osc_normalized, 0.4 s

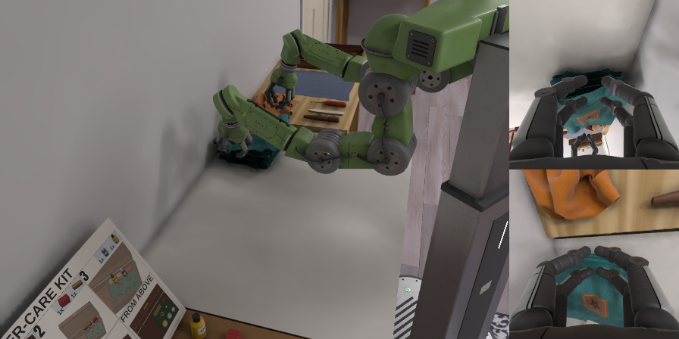R 710 65 113, 25 15 -96, -82 -49 -29, 4, tips 18 -12 144, 18 9 143, -18 10 144, -18 -9 144. L 558 344 103, 38 -25 -89, 82 54 20, 20, tips 18 18 147, 18 -18 146, -18 -18 146, -18 18 147. Base. Camera -579 984 916, 70 -43 -57, -56 -83 -5

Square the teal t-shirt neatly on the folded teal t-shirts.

[0.038, 0.003, -0.128, 0.006, -0.019, 0.004, 0.68, 0.000, 0.000, 0.000, 0.000, 0.000, 0.000, 0.000, 0.000, 0.000, 0.000, 0.000, 0.000, -0.009, 0.001, -0.160, -0.069, -0.045, -0.009, 0.69, 0.000, 0.000, 0.000, 0.000, 0.000, 0.000, 0.000, 0.000, 0.000, 0.000, 0.000, 0.000, 0.000, 0.000, 0.000]
